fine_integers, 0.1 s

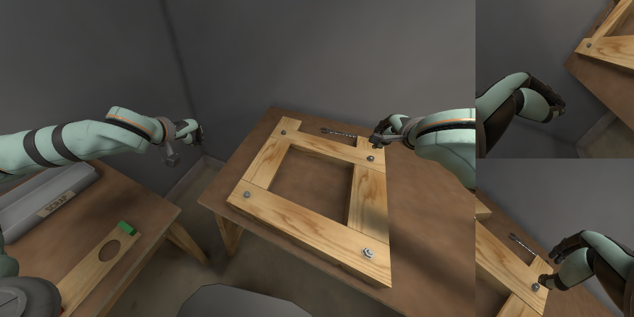R 574 -290 162, 36 -4 -93, 90 -26 35, 30, tips 13 18 105, 18 61 105, 3 61 105. L 493 212 151, 31 -2 -95, -89 35 -30, 0, tips 12 -37 103, 18 -44 105, 4 -42 105. Base. Camera 169 17 462, 66 16 -74, 19 -98 -3
57379,-28968,16171,22817,17319,3866,3042,1290,1783,10453,1823,6092,10516,318,6078,10541,49311,21239,15079,-16296,23682,-2833,0,1209,-3674,10314,1843,-4376,10542,352,-4225,10503,0,0,0

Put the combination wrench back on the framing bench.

57255,-28902,16055,22888,17368,3786,3063,1272,1780,10455,1861,6121,10563,320,6079,10538,49326,21247,15049,-16301,23683,-2829,24,1211,-3824,10258,1801,-4241,10538,308,-4201,10422,1,-1,-1
